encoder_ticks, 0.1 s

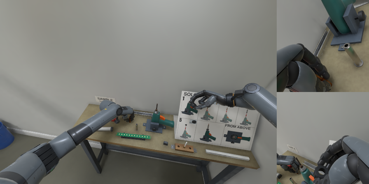R joints 38 59 -31 85 119 -56 6, 623 -185 264, -30 76 -58, 93 36 0, 23, tips 17 28 123, 25 67 124, 6 66 124, -14 43 56. L joints 30 35 -37 77 60 -44 -23, 646 171 30, 6 -6 -100, -71 70 -9, 2, tips 17 -38 124, 24 -57 125, 6 -54 125, -13 -42 57. Torso joints 702. Base. Camera 134 15 708, 76 14 -63, 18 -98 0
2483,2724,1690,3013,3406,1411,2112,23,17,28,123,25,67,124,6,66,124,-14,43,56,2384,2446,1627,2926,2736,1547,1790,2,17,-38,124,24,-57,125,6,-54,125,-13,-42,57,702,0,0,2048

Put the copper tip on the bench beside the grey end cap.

2483,2725,1690,3013,3406,1411,2112,8,19,42,119,24,60,122,6,58,120,-13,43,56,2383,2445,1626,2924,2736,1547,1789,5,17,-36,124,24,-58,125,6,-57,125,-14,-42,57,702,0,0,2048
